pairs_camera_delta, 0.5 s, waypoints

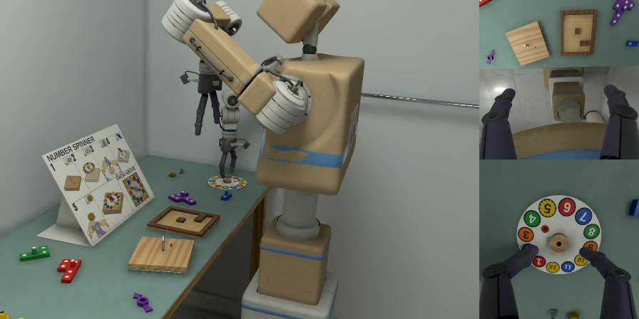R -48 50 2027, -5 95 31, -42 26 -87, 60, tips 0 -39 146, 0 38 147. L -91 -99 1434, -5 95 30, 31 -28 91, 126, tips 0 75 146, 0 -74 147. Base. Camera 723, 5 -95 -31

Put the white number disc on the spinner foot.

R: position x=-1 y=+25 z=+9 rotation rx=+0.0 ry=-0.1 rz=+0.1 grip=-17 thumb thumb_x=+0 thumb_y=+9 thumb_z=+0 index index_x=+0 index_y=-9 index_z=+0 | L: position x=+0 y=+0 z=+0 rotation rx=+0.1 ry=+0.0 rz=+0.0 | base forward=+0 left=+0 turn_left=+0.0
